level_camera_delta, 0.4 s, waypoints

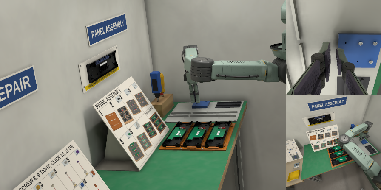R 189 640 2123, 0 100 0, 32 0 95, 10. Base. Camera 694, -3 27 96, 99 13 0

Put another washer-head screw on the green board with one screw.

R503502557501500501500 B499500500
